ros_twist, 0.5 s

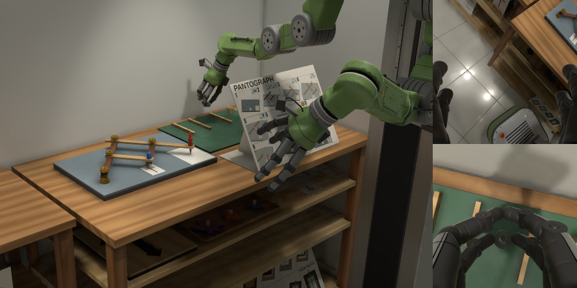R 154 -812 94, 21 -37 -90, -87 -49 0, 0, tips 18 -8 146, 18 5 146, -18 15 147, -18 -21 147. L 524 192 311, 41 -55 -73, -52 -80 31, 126, tips 18 74 147, 18 -74 147, -18 -74 147, -18 74 147. Base. Camera 1173 1157 809, -44 -81 -38, -88 47 2

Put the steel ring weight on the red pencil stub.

right_twist: {linear: {x: 0.029, y: 0.004, z: 0.043}, angular: {x: -0.08, y: 0.25, z: 0.45}}
right_gripper: {position: 0.000}
right_thumb: {thumb_x: 0.000, thumb_y: 0.000, thumb_z: 0.000}
right_index: {index_x: 0.000, index_y: 0.000, index_z: 0.000}
right_middle: {middle_x: 0.000, middle_y: 0.000, middle_z: 0.000}
right_ring: {ring_x: 0.000, ring_y: 0.000, ring_z: 0.000}
left_twist: {linear: {x: 0.000, y: 0.000, z: 0.000}, angular: {x: 0.00, y: 0.00, z: 0.00}}
left_gripper: {position: 0.126}
left_thumb: {thumb_x: 0.000, thumb_y: 0.000, thumb_z: 0.000}
left_index: {index_x: 0.000, index_y: 0.000, index_z: 0.000}
left_middle: {middle_x: 0.000, middle_y: 0.000, middle_z: 0.000}
left_ring: {ring_x: 0.000, ring_y: 0.000, ring_z: 0.000}
cmd_vel: {linear: {x: 0.000, y: 0.000}, angular: {z: 0.000}}
